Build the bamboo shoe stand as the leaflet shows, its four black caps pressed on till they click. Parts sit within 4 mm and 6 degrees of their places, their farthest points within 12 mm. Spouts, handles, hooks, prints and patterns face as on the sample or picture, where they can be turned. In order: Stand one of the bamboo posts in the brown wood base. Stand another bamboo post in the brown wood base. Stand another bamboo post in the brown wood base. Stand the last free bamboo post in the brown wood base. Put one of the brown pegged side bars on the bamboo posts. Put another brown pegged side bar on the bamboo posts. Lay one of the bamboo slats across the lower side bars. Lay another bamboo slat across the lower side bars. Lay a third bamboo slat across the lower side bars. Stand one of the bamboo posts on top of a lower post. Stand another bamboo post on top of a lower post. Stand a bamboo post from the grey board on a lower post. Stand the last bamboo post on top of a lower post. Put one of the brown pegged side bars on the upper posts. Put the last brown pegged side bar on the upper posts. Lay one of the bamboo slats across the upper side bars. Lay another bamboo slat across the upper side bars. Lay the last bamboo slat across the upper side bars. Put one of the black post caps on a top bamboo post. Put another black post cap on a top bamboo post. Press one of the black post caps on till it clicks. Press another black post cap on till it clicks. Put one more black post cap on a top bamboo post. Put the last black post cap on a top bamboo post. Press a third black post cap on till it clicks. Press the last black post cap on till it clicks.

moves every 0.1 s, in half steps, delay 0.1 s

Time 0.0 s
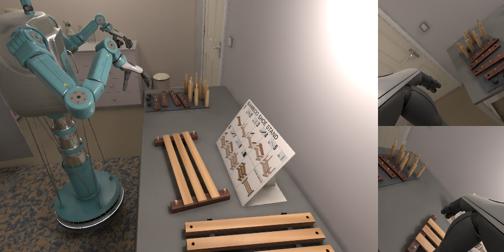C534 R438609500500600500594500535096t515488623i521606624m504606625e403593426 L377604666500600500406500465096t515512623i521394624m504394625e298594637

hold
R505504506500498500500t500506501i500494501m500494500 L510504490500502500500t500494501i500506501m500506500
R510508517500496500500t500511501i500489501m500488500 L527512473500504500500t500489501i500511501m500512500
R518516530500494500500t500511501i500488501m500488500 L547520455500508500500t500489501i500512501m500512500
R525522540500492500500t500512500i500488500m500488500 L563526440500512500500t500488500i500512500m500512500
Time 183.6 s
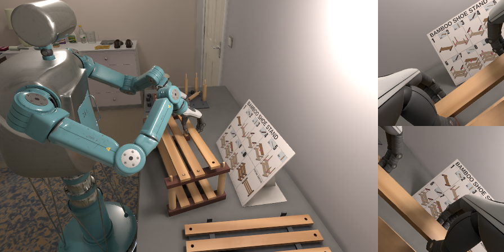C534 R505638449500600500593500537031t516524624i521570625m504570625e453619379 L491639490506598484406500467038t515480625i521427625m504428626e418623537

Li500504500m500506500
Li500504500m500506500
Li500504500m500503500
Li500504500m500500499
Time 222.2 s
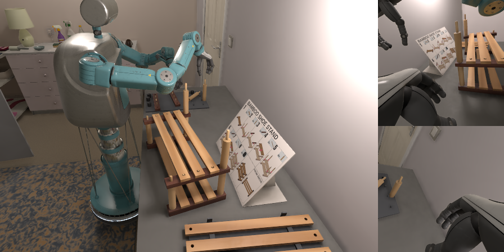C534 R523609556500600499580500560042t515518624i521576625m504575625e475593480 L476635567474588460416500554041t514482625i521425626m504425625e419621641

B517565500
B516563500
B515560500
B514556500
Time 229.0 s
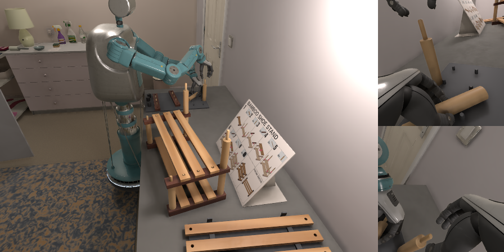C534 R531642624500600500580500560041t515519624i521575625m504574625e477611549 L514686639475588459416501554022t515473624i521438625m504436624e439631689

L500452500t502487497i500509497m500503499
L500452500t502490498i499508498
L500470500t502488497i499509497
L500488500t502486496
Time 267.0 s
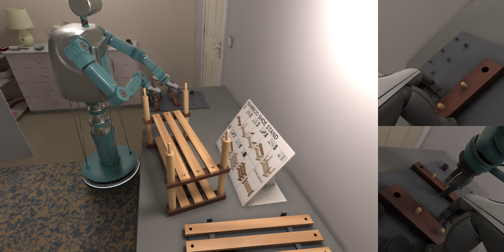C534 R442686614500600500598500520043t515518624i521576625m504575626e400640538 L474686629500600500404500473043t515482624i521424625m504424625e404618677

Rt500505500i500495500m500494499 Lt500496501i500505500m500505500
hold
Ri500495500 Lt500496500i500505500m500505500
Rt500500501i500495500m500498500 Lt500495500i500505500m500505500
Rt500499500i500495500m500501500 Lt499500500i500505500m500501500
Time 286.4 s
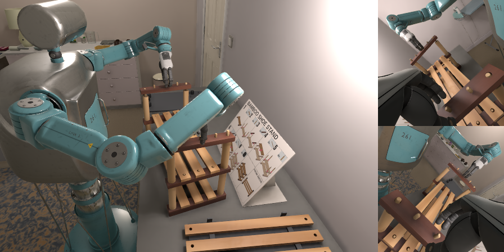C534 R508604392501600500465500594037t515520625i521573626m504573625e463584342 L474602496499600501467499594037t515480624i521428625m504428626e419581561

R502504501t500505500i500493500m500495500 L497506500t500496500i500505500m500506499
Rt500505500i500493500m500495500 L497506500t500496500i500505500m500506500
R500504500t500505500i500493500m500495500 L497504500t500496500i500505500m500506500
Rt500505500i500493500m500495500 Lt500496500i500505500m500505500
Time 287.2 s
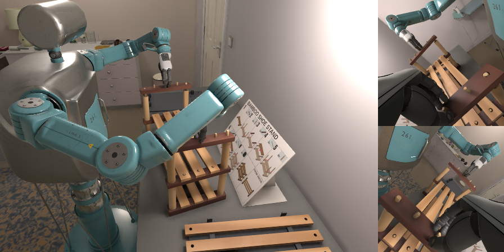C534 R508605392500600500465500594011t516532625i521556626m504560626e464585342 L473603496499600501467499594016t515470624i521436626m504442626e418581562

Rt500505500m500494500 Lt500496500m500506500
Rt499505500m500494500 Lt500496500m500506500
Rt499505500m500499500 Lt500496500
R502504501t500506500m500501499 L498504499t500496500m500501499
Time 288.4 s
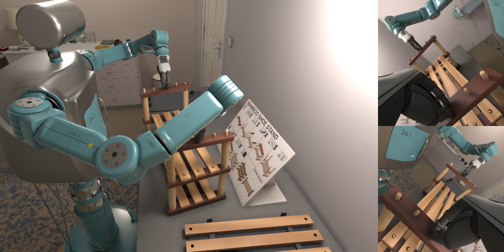C534 R508606393500600500465500594000t517541624i522549625m504549624e464585342 L472605495501600500466500594001t516463624i521444624m504450624e417582562

R510528503 L497526498
R510528503 L497526498
L497528498
Ri498493497
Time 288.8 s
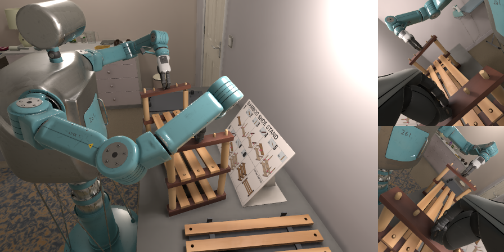C534 R508606393500600500465500594000t517542623i522549625m504549624e464585342 L472606495501600500466500594001t516463624i521444623m504449624e417582563

R510528503498502499500
L492528497
hold
L494528498500502507500
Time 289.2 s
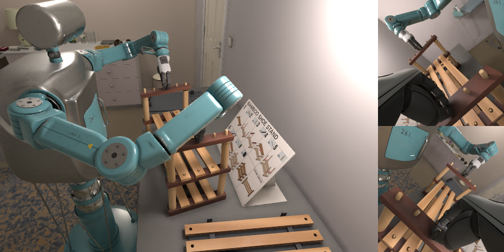C534 R508606393500600500465500594000t516542623i521549625m504549624e464586342 L472606495501600500466500594001t516463624i521444623m504449624e417583563

hold
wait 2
R513528502 L494528495
R514532501 L494532495
R514534501 L492534494
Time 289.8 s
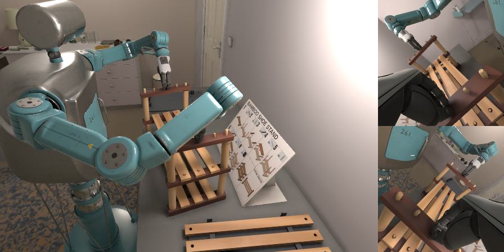C534 R508606393500600500465500594000t516542623i521548625m504549624e464586342 L472606495501600500466500594001t516463624i521444623m504449624e417583563

R517534500 L491536496
R518536498 L489538495
R518538498
L490538493
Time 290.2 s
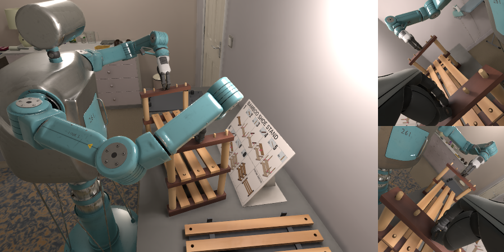C534 R509607393500600500465500594000t515542623i521549625m504549624e464586342 L472606495502600500466500594001t516462624i521444623m504449624e416583563

R519536501
R519536501
R516538502
L492538497
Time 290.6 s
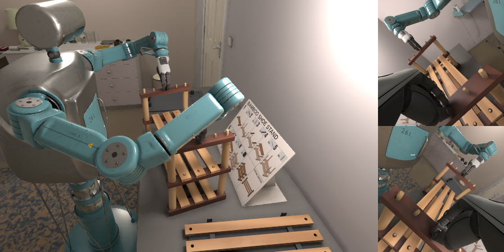C534 R509607393501600500465500594000t515542623i521548624m504549624e464586343 L471607495501600500466500594001t516462624i521444623m504449625e416583563

hold
hold
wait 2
R510538500 L497538498
R508538499 L498538499
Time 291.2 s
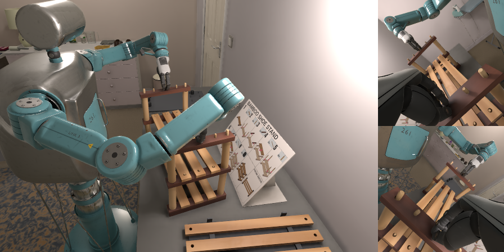C534 R509607393501600500465500594000t514543623i521548624m504549624e464586343 L471607495501600500466500594000t516462624i521444623m504449625e416583563

R508538499 L498538499
R507538497 L501538498
R505540496 L503538500
hold
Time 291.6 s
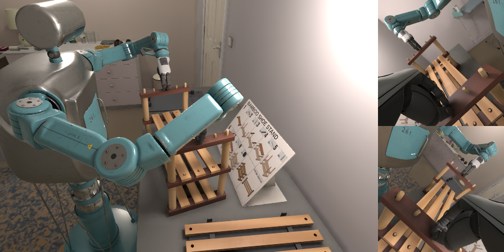C534 R509607392502600500465500594000t513543623i521548624m504549624e463586342 L472607495501600500467500594000t516462623i521444623m504449625e417583562

L502538501
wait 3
L503538502
L508538503
R507538497 L509538504
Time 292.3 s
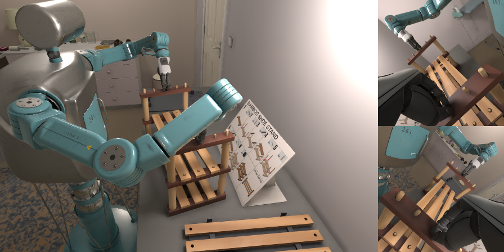C534 R509607392502600500465500594000t513543623i521548624m504549624e463586341 L472607495500600500467500594000t517462623i521444623m504449625e417583562

R507538497 L509536504
R508540499 L511536505
L511536505
hold
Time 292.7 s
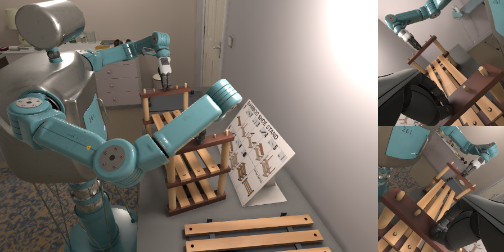C534 R509607392502600500465500594000t513543623i521547624m504549624e463586341 L472607495500600500467500594000t519459623i521444623m504451624e418583562

hold
hold
R510538497 L511534505
R510536497 L513532507
R511536498 L513532509
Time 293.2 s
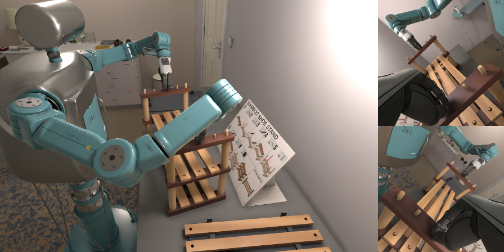C534 R509607392502600500465500594000t512543623i521547624m504549624e463586341 L473608495499600500467500594000t520457622i521443623m504453623e418584562

L515532511
R513536499 L515532511
R514536498 L515532511
Rt504507498
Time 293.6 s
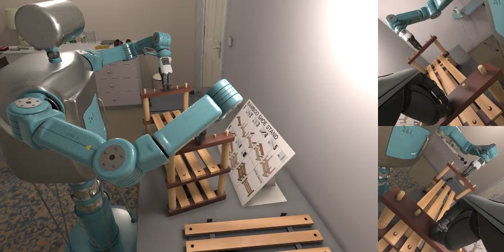C534 R509607392502600500465500594000t512543623i521547624m504549624e463586342 L473608496499600499467500595000t520457622i521442623m504453623e418584562

Rt503503500i500499500m501500500
hold
hold
R510526500t503504499i500497499 L511522505
R510516500t503502499i500498499m500499500 L508512506t496501500i500500501m500499501
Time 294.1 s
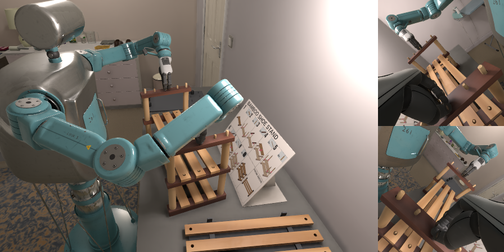C534 R509607391502600500465500594000t513544623i521547624m504550624e463586342 L473608496499600499467500594000t520457622i521442623m504454623e417584562

R507504500 L506502505t496502501i500499501
R506494499t502501500i499499500m500499500 L503492502t496503501i500498501m500498501
R503488500t502500500i499501500 L503486502t498502501i500498501
R500482500m500499500 L502482501
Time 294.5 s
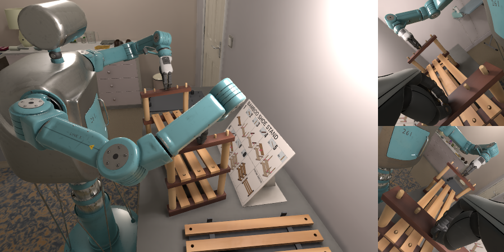C534 R510606391501600499465501594000t513543623i521548625m504551625e464586342 L473606497498600500467499594000t517460623i521440624m504452624e417583562

R499478502t502500500 L500480500t499501500
R500478500i500499500m500500499 L500478500t499501500m500499501
R500488500i500499500m500500499 L500486500
Rt503500501i500499500 Lt499498501i500503501m500498501
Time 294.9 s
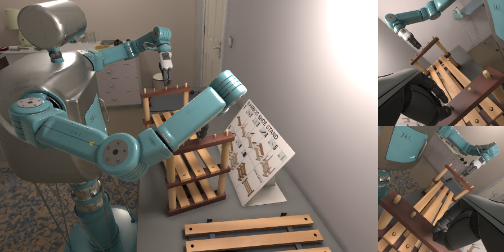C534 R510602391501600499465501594000t513542623i521549625m504551625e464583343 L473602497498600500467499594001t516461623i521439625m504451625e418582562

Lt499498501
R502502501 Li500504500
Rm500499500 Lt500497500i500506499
Rt502499500i500500499 Li500506500
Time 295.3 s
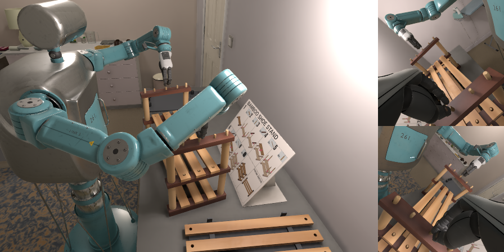C534 R510601391501600499465501594000t513542624i521550625m504551625e464583343 L473601497498600500467499594000t515459624i521443626m504450625e419581562

R500500500 L500500500t500501500i500502500m500496500
R500486500t502496501i501504501m500503501 L501482498t500508500i500495500m500491500
R500468497t502485501i501515502m500512501e501468498 L504460498t500513500i500488500m500486500
R499458487500504500500t501477501i501522501m500525502 L510456493500492500500t500517500i500483500m500484500
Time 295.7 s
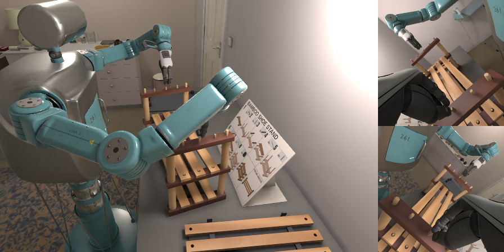C534 R510599391501600499465501594000t514540624i522552626m504552625e464582343 L474599497498600500467499594003t515462624i521444625m504444625e419581561

R500458470500512500500t500478500i500523500m500518500 L518464486499482502500t500519500i500482500m500483500
R498470454502520501500i499516499m500515499 L518478486496472502500i500487500m500486500
R498486442502528501500t501494500 L515492489496466502500t500509500i500492500
R495502435500532500500 L514498491497464500500
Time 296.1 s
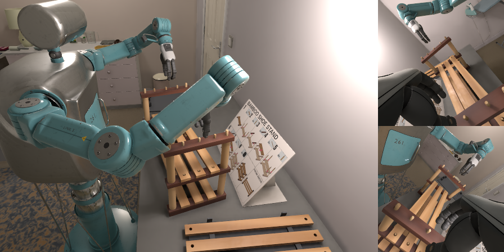C534 R510591384500600500476500597043t514517625i522576626m504574626e463576340 L477592494497600498453500588041t515481624i521425626m504425625e422577559

R496510433500532500500t501499500m500502500 L515500489497462500500
R496526438500530500500 L517500487496462502500
R497548446500526500500 L519502487496464502500
R499570464500516500500 L521502485496464499500
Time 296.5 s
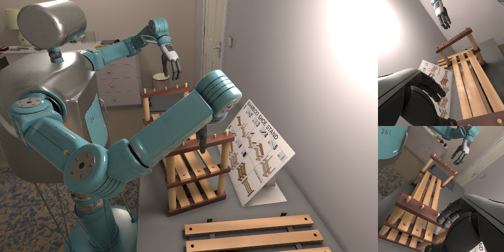C534 R509595370501600500499500600046t515516625i521578626m504577625e455579328 L480592492497600495431501572046t515484625i521423626m504423625e422576559

R500588483e474530474 L521502485496462499500
R501596496e480534483 L521502485496462502500
R500596500e483540490 L521502485496464502500
R500596500 L519502484496464502500
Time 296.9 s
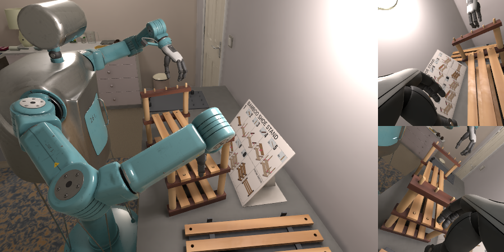C534 R509614367500600500503500600046t515516625i521578626m504577625e449586322 L485592488498600491413503550046t515484625i521423626m504423625e425575558

R500594500500500500500 L519502484496462502500
R499594502 L521502485497462500500
R500596500 L521502485497462500500
R500596500 L521502485496462502500e524482478
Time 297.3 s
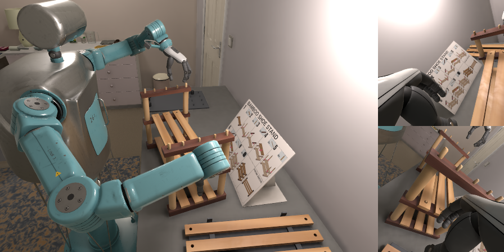C534 R509634367500600500503500600046t515516625i521578626m504577625e446595321 L489592485500599489403502524046t515484625i521423626m504423625e429573555

R500594500 L519502484496464502500
R500596500 L519502484496464502500
R500596500 L521500485496462499500
R500592500e499528514 L521502485497462500500
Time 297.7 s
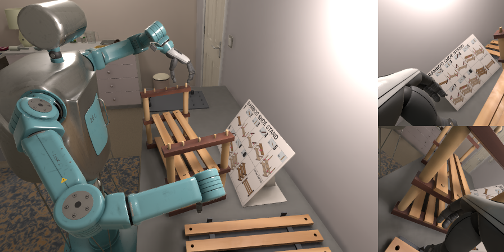C534 R509655367500600500503500600046t515516625i521578626m504577625e444602323 L493592482502599486400501497046t515484625i521423626m504423625e434570550

R500584500 L519502484496464502500
R500570500 L517500487497470500500
R500552500 L511502491497478500500
R500530500500500500500 L506500495500488500500
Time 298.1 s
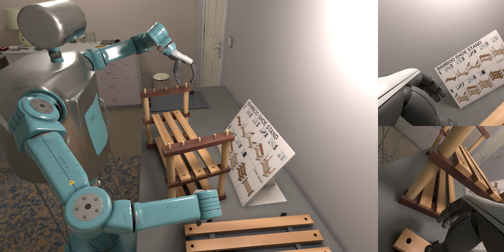C534 R509672367500600500503500600046t515516625i521578626m504577625e444609326 L497593479505599484404500473046t515484625i521423626m504422625e440568543

L501500498500496500500
hold
hold
B502499501
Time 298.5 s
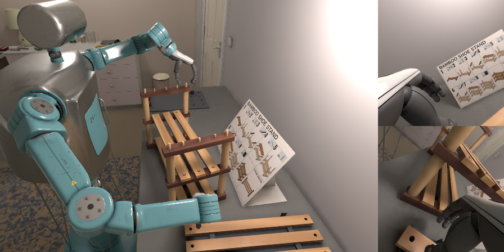C534 R509674367500600500503500600046t515516625i521578626m504577625e445610327 L498593478505599484405500469046t515484625i521423626m504423625e441568541

R500500500 B509494504
B520487509
B533480515
B542474519
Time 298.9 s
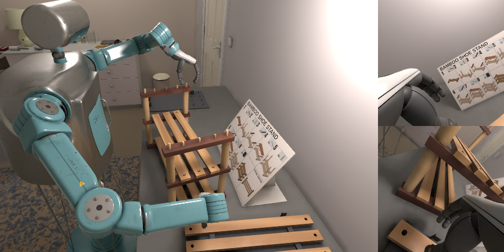C534 R516674367500600500501500600046t515516625i521578626m504577625e450610326 L503592478506599484405500467046t515484625i521423626m504423625e444568540

B548471522
B549471522
B545473521
R499500502 B538476518
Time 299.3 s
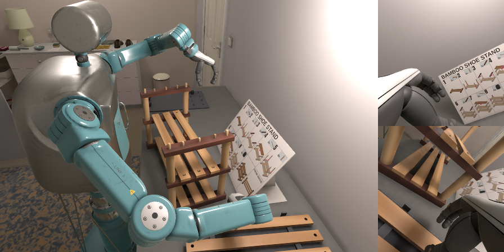C534 R543674366500600500495500600046t515516625i521578626m504577625e479610322 L523593476507599484408500461046t515484625i521423626m504423625e459568535

B529482513
B517490508
hold
hold
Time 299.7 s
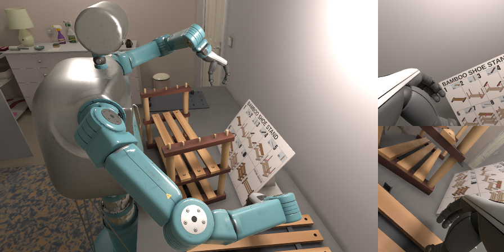C534 R558674367500600500491500600046t515516625i521578626m504577625e499610320 L534593476507599485409500458046t515484625i521423626m504422625e469568532

hold
hold
hold
hold
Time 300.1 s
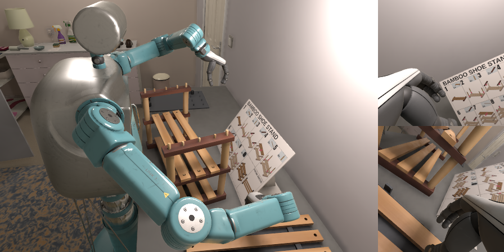C534 R557674367500600500491500600046t515516625i521578626m504577625e498610320 L532593476507599485409500458046t515484625i521423626m504423625e468568532

hold
R498516499
R497534498
R496540499
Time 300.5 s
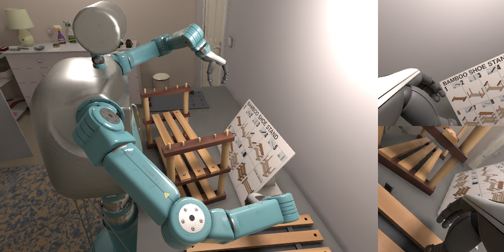C534 R556677367500600500491500600046t515516625i521578626m504577625e498611320 L532593476507599485409500458046t515484625i521423626m504423625e468568532

R497538500
R498534499
R500526500
R500514500
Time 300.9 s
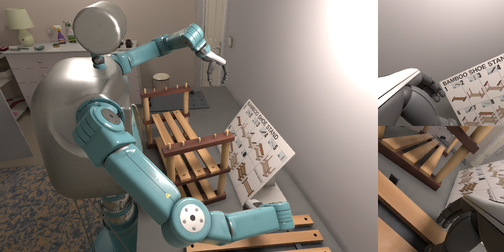C534 R556684367500600500491500600046t515516625i521578626m504577625e498614323 L532593476507599485409500458046t515484625i521423626m504423625e468568532

hold
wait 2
Rt500506500i500494500m500495500
hold
Ri500494500m500495500
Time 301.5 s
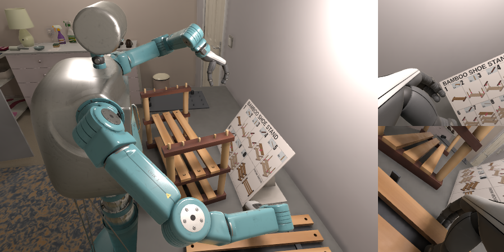C534 R556685367500600500491500600045t515517625i521577626m504576625e498615324 L532593476507599485409500458046t515484625i521423626m504423625e468568532

Rt500505500i500494500m500495500
Rt500505500i500494500m500495500
Rt500501500i500498500m500499500
Rt501511498i500493498m500497499
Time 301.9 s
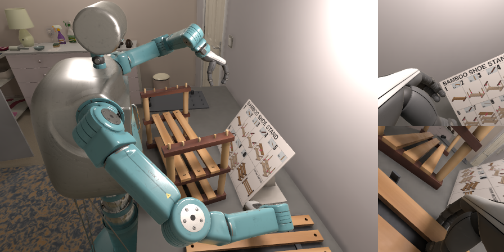C534 R556685367500600500491500600034t515521625i521570626m504571626e498615324 L532593476507599485409500458046t515484625i521423626m504423625e468568532

Rt502522494i499487496m500494498
Rt502529491i499482495m500491497
Ri499483495
Rt502528491i500481494m501489497
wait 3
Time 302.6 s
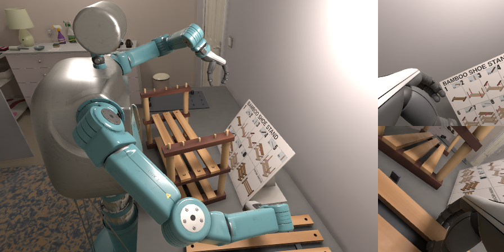C534 R556685367500600500491500600031t515523625i522569625m504570626e498615324 L532593476507599485409500458046t515484625i521423626m504423625e468568532

hold
hold
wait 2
R500486500
R500462500 L500498500
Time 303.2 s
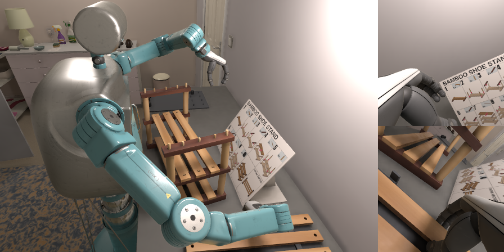C534 R556685367500600500491500600031t515523625i522569625m505570626e498615324 L532593476507599485409500458046t515484625i521423626m504423625e468568532

R503434500 L500494500
R501408498 L500492500
R500394500 L500494500
R500390500t504528491e501452471 L500494500
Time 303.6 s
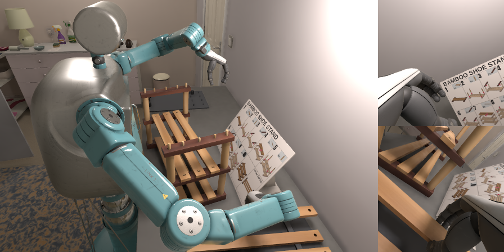C534 R556670367500600500491500600031t515523625i522569625m505570626e497610319 L533592476507599485409500458046t515484625i521423626m504423625e468568532

R500388500 L500494500
R500388500 L500492500
R500390500 L500490500
R502390501 L500490500
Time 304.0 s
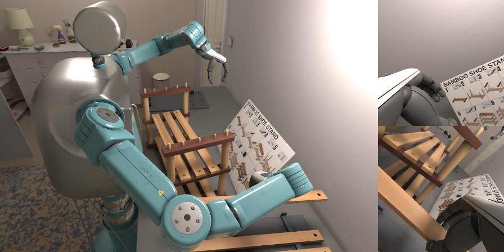C534 R556646367500600500491500600031t516523625i522569625m505570626e497601314 L533590476507599485409500458046t515484625i521423626m504423625e469567532

R500390500 L503492500
R500388500 L504492498
R500390503e515458506 L504490498
R501390506e519454511 L505490496
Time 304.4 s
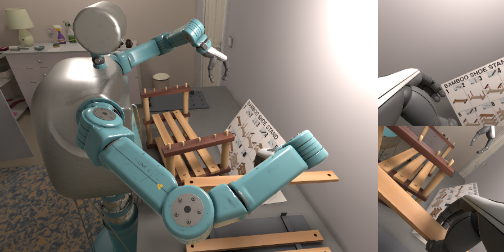C534 R556622367500600500491500600031t516523625i522569625m505570626e500593314 L533588476507599485409500458046t515484625i521423626m504423625e469566531

R501396516500502500500 L505490496
R503404534500504500500 L508490496
R503424544500514500500 L508492496
R503448547500528500500 L509494494
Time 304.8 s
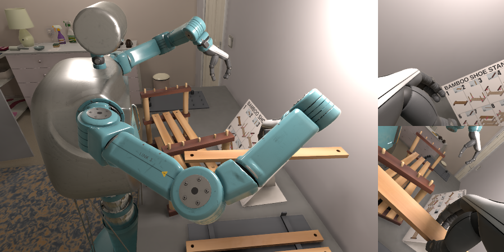C534 R556601372500600500494500600031t516523625i522569625m505570626e505584318 L535586475507599485409500458046t515484625i521423626m504423625e470565530

R504468550500536500500 L510494493
R503478554500538500500 L510496493
R504486560501538498500 L511498495
R505490565503538500500 L510498497
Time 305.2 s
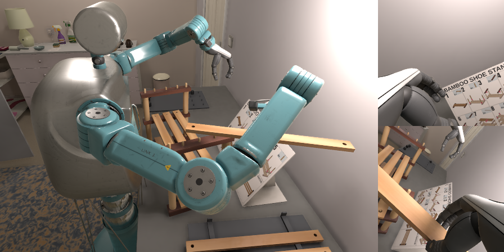C534 R557594383500600499520501598031t517523625i522569625m505570626e507581321 L537585474507599485409500458046t515484625i521423626m504423625e472564528

R504494567502538501500 L508498496
R504498570500538500500 L509500494
R504500570500538500500 L508500496
R504498570501538498500e517486532 L508500496
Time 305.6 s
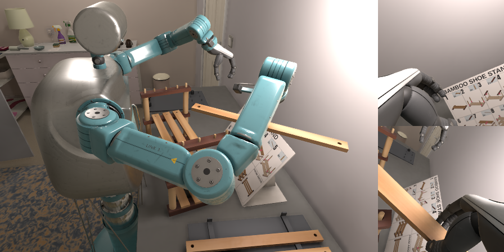C534 R558593397500600500546500589031t517523625i522569625m505570626e510581326 L539585473507599485409500458046t515484625i521423626m504423625e473564526

R504500570501538498500 L507500497
R503500571500538500500 L505502496
R504500572500538500500 L505502496
R506498571500538500500 L507500497
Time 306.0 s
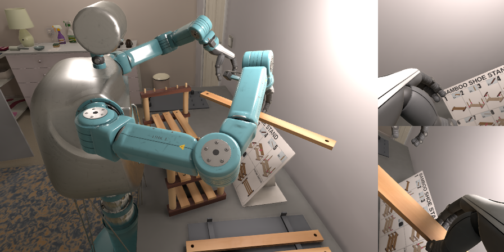C534 R559594413500600499569500572031t517523625i522569625m505570626e514578335 L540585472507599485409500458046t515484625i521423626m504423625e474564525

R505498568500538500500 L504500498
R504498567501538498500 L502500497
R502500558501532498500 L504500498
R502498546500524500500
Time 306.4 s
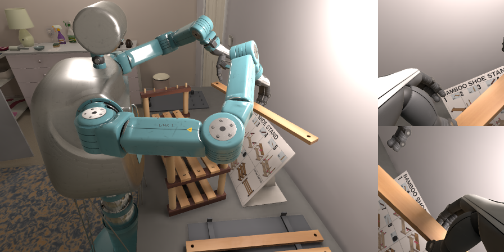C534 R560594427500600500586500550031t517523625i522569625m505570626e518575349 L541585472507599485409500458046t515484625i521423626m504423625e474564524

R502498528500514500500 L501500498
R500500510501506498500
R500500500t501529491m500490496
hold
